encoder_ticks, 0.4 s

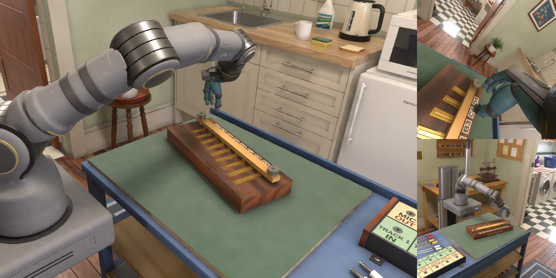R joints 41 54 59 73 -12 56 -63, 581 41 141, 0 0 -100, 41 91 0, 37, tips 12 14 104, 20 64 105, 6 64 105. Torso joints 567. Base. Camera -71 -576 540, 63 60 -49, 71 -70 5
2516,2667,2720,2878,1909,2681,1328,37,12,14,104,20,64,105,6,64,105,567,0,0,2048

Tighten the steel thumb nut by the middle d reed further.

2280,2858,2720,2515,1849,2971,1076,38,12,14,104,20,64,105,6,64,105,567,0,0,2048
